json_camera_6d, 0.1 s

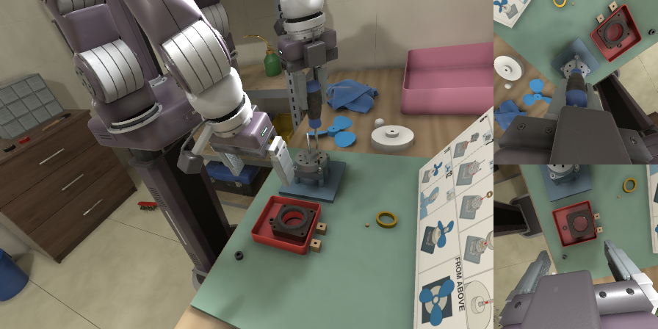R 24 12 468, 37 60 71, 82 15 -55, 94. L 133 -133 541, 23 78 58, -95 30 -2, 29. Base. Camera 497, -24 -79 -57
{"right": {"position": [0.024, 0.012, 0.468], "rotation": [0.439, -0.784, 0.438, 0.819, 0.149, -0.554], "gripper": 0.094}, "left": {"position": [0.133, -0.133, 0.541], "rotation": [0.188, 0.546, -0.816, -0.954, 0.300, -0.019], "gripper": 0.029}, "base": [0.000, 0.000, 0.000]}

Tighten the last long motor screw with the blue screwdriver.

{"right": {"position": [0.025, 0.012, 0.468], "rotation": [0.439, -0.784, 0.438, 0.819, 0.149, -0.554], "gripper": 0.094}, "left": {"position": [0.130, -0.132, 0.540], "rotation": [0.634, 0.329, -0.700, -0.738, 0.528, -0.420], "gripper": 0.000}, "base": [0.000, 0.000, 0.000]}
